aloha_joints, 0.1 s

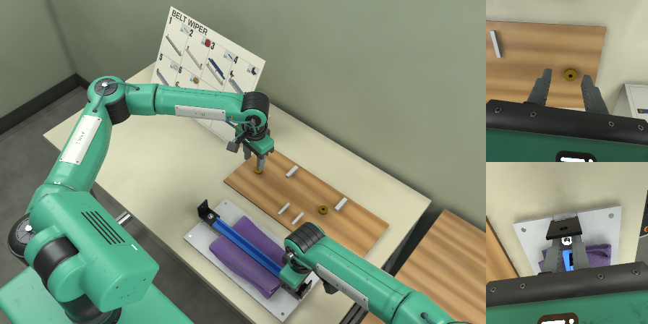R joints 110 39 -118 125 -86 69 -9, 450 -147 47, 0 0 -100, -100 -1 0, 14. L joints 95 34 -95 89 -86 88 48, 642 166 94, -1 0 -100, 13 99 0, 44. Torso joints 585. Base. Camera 20 -370 1131, 45 42 -79, 67 -74 -1
[1.658, 0.595, -1.652, 1.561, -1.493, 1.542, 0.832, 0.40, 1.920, 0.680, -2.058, 2.188, -1.501, 1.200, -0.153, 0.13, 0.585, 0.000, 0.000, 0.000]

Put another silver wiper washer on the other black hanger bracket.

[1.629, 0.555, -1.663, 1.465, -1.518, 1.519, 0.822, 0.40, 1.920, 0.680, -2.058, 2.189, -1.501, 1.199, -0.152, 0.00, 0.585, 0.000, 0.000, 0.000]
